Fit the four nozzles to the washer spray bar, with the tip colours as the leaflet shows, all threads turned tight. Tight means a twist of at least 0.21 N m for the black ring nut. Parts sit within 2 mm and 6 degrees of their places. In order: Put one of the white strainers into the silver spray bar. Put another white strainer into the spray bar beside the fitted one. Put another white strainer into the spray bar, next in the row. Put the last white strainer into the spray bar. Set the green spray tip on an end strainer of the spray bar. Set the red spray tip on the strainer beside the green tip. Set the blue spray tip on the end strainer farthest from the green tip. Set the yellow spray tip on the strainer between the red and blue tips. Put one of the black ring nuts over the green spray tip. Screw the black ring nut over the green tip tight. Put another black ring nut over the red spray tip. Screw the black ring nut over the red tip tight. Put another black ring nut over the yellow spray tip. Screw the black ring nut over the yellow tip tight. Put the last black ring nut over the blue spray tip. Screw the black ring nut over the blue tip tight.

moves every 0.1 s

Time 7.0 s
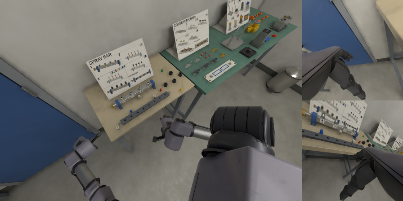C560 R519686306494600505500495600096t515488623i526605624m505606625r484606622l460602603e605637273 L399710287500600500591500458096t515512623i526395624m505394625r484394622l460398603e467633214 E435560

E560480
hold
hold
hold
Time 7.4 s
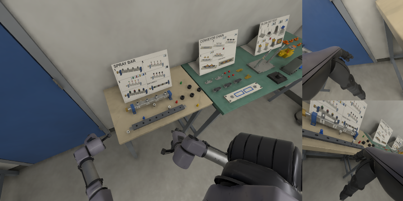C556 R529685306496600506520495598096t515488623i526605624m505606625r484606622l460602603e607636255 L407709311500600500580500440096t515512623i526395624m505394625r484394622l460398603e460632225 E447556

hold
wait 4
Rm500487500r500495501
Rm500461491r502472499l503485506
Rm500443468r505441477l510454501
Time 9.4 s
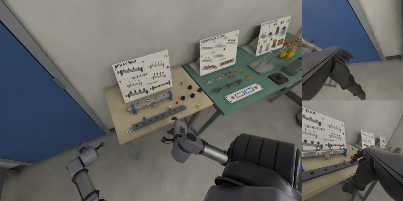C556 R527677327478587544545469584046t515503625i524584626m505543574r489540567l473538559e606637259 L397712298494600499584504445096t515512623i526395624m505394625r484394622l460398603e459638217 E447556

R496466544530508521500t500506499i499489500 L476505464498496506500
R495463540530505522500t500509500i500495500 L477503464498496506500
R493458535531502523500t500510500i500495500 L478502463498496506500
R491454530531498523500t500511500i500497500 L479502462498496506500
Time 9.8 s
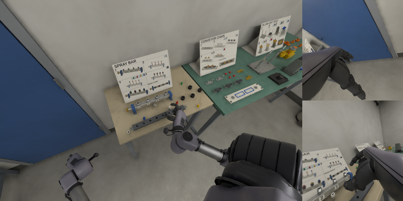C556 R524659346460550577564455562033t515511625i523575626m505543574r489540567l473538559e604639262 L386714282485599496586511451096t515512623i526395624m505394625r484394622l460398603e460644207 E447556

R489453523530493523500t500509500 L480500462498497506500
R486450518530488523500t500503500i499493499m500500499r500500499 L481498462498497507500
R483450511530483522500t500498500i500499500m500501500 L483497461497497507500
R479451504528478521500t500501500 L484496461497498507500
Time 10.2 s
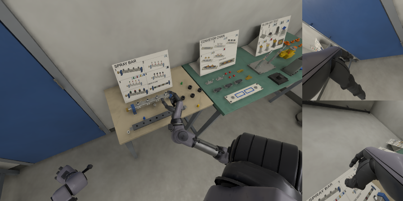C556 R518636354438498578570453554023t515518624i522569625m505543574r489540566l473538559e601640266 L378713265476597492587517454096t515512623i526395624m505394625r484394622l460398603e461648196 E447556

R475453497525473518500t500503500i500499500 L485493461497498507500
R472458491522469515500t501514498i499489497m500500498r500500498l500500498 L486491461497498507500
R470467486518466510500t500502500i500501500m500499500r500500501l500499500 L488489461497499508500
R467474482514464505500r500500501l500500501 L489487460497500509500
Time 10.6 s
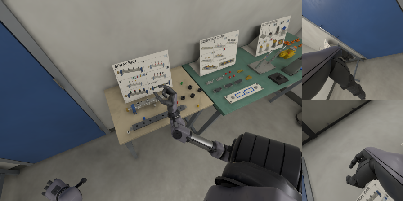C555 R512614344414460532550446568015t516525624i522566625m505544574r489540565l473537559e606641267 L379706242464592487585526454096t515512623i526395624m505394625r484394622l460398603e471649179 E447556

R467483481509465499500t499496501l500500501 L491485461496500509500
R466492483504466494500 L492483462496500509500
R466500486499468489500 L494479463496501509500
R467510491493474485500 L497477465496503509500
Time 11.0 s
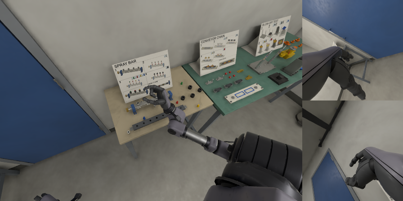C556 R488614340406470486507441581020t515522625i523571625m505543574r489540566l473538559e593644277 L367700229452586482581535452096t515512623i526395624m505394625r484394622l460398603e466652169 E447556

R467521498488480479500 L500474466495504510500
R472529507485488477500 L503472469495504510500
R481534516485498477500 L507468473496505510500
R489537519487505478500 L509469477496506509500
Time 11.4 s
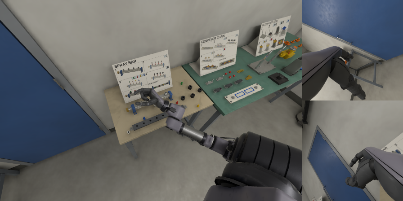C555 R487625339403496478481462591020t515522625i523571625m505543574r489540566l473538559e599643276 L377685213439577481571543444096t515512623i526395624m505394625r484394622l460398603e477648148 E447556

R494538518489508480500 L509475483496505507500
R498537517490509481500 L507483490497504505500
R502536517490509481500 L503492497
R506537516490510481500
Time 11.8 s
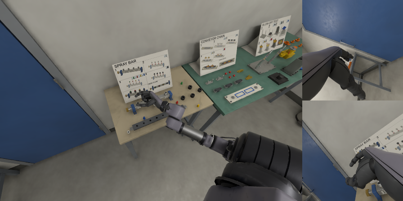C556 R477642350402518487483479596020t515522625i523571625m505543574r489540566l473538559e590644282 L371680213434572482566545439096t515512623i526395624m505394625r484394622l460398603e470647142 E447556

R509541516489512479500
R511542518487515477500
R513536523486522476500
R515526527485530476500
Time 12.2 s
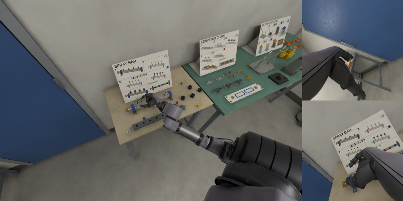C556 R483661361414551506509503600020t515522625i523571625m505543574r489540566l473538559e586646281 L371680213434572481566545439096t515512623i526395624m505394625r484394622l460398603e470647142 E447556

R519514526485536479500
R524504519487540482500
R528496510488542485500
R527492501489539489500
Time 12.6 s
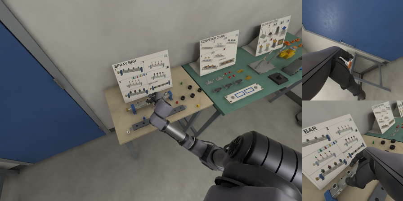C556 R495663368442573536563513577020t515522625i523571625m505543574r489540566l473538559e566653279 L371680213434572481566545439096t515512623i526395624m505394625r484394622l460398603e470647142 E447556

R521491496492531492500
R514494495495520495500
R507497497497511497500
R503498499
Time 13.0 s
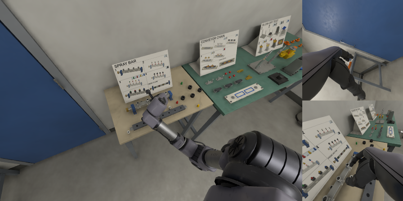C556 R501661367457579544581513557020t515522625i523571625m505543574r489540566l473538559e555654279 L371680213434572481566545439096t515512623i526395624m505394625r484394622l460398603e470647142 E447556

hold
R500499500500501500500
R500500500
hold
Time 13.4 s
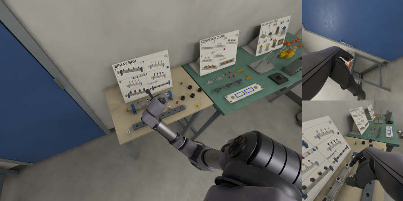C556 R501661367457579544582513556020t515522625i523571625m505543574r489540566l473538559e554653279 L371680213434572481566545439096t515512623i526395624m505394625r484394622l460398603e470647142 E447556

hold
R500506500t500502500i500499500
R499514501t501504500i500498500
R499527502t501508499i500494499m500500498r500500498l500500498
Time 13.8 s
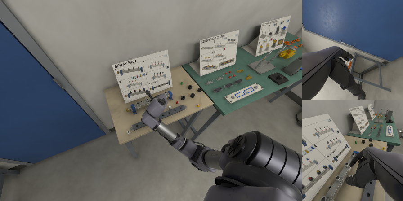C556 R501665367457579544582513556017t515524625i523570625m505543574r489540566l473538559e554654278 L371680213434572481566545439096t515512623i526395624m505394625r484394622l460398603e470647142 E447556

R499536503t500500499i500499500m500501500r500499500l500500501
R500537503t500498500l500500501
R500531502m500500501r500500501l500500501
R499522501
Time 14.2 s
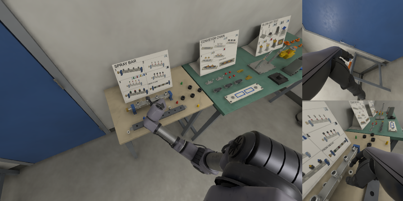C556 R501679369457579544582513556017t515524624i522569625m505544574r489540566l473538560e556654275 L371680213434572481566545439096t515512623i526395624m505394625r484394622l460398603e470647142 E447556

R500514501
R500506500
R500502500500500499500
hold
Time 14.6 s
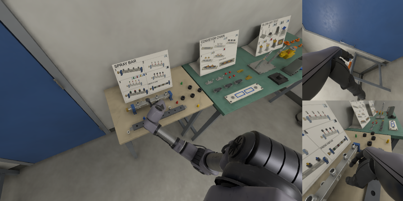C556 R501683369458579544582512556018t515523624i522569625m505543574r489540566l473538560e556654275 L371680213434572481566545439096t515512623i526395624m505394625r484394622l460398603e470647142 E447556

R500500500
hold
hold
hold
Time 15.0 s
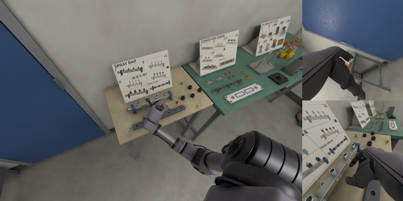C556 R501683369458579544582512556018t515523624i522569625m505543574r489540566l473538560e556654275 L371680213434572481566545439096t515512623i526395624m505394625r484394622l460398603e470647142 E447556

R505500501500497500500
R511500501500494500500
R522500502500490500500
R530500502500486500500
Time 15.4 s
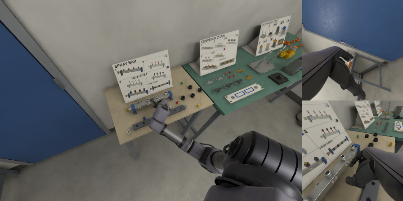C556 R506683369454579540577513563018t515523624i522569625m505543574r489540566l473538560e565653276 L371680213434572482566545439096t515512623i526395624m505394625r484394622l460398603e470647142 E447556

R536500503500483500500
R538500503500482500500
R534499503500484500500
R526499502499487500500
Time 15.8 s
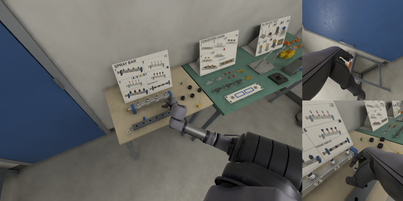C556 R522683370445579527557512581018t515523624i522569625m505543574r489540566l473538560e594642284 L371680213434573482566545439096t515512623i526395624m505394625r484394622l460398603e470647142 E447556

R516500501499491500500
R509500500500495500500
R504500500500498500500
R502500500
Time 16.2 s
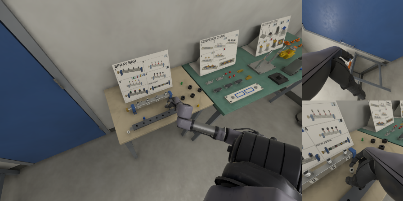C556 R525683370444580523552513585018t515523624i522569625m505543574r489540566l473538560e605633289 L371680213434572482566545439096t515512623i526395624m505394625r484394622l460398603e470647142 E447556

R501500501
hold
hold
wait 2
R501503502
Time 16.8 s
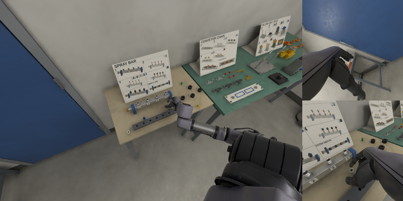C556 R526683370444580523552513585018t515523624i522569625m505543574r489540566l473538560e605633289 L371680213434572481566545439096t515512623i526395624m505394625r484394622l460398603e470647142 E447556

R502506505
R502512509
R503516511
R503517509
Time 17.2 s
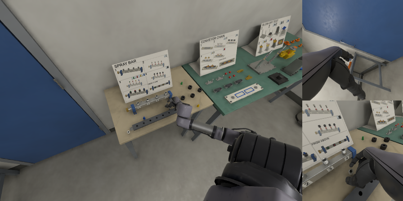C556 R526688373444580523552513585018t515523624i522569625m505543574r489540566l473538560e603634289 L371680213434572481566545439096t515512623i526395624m505394625r484394622l460398603e470647142 E447556

R502515507
R501512504
R501507501
hold
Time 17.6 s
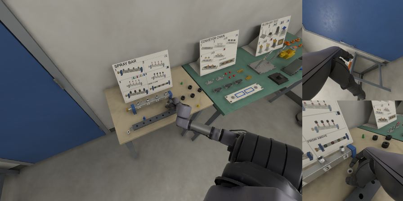C556 R527693375444580523552513585018t515523624i522569625m505543574r489540566l473538560e600637288 L371680213434572481566545439096t515512623i526395624m505394625r484394622l460398603e470647142 E447556

R500501500
hold
hold
Rt500503500i500499500
Rt500506500i500496500
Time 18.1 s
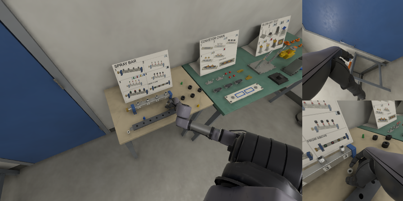C556 R527693375444580523552513585017t515524624i522569625m505543574r489540566l473538560e600637288 L371680213434572481566545439096t515512623i526395624m505394625r484394622l460398603e470647142 E447556

hold
Rt500505500i500495500
Rt500504500i500495500
Rt500504500i500495500
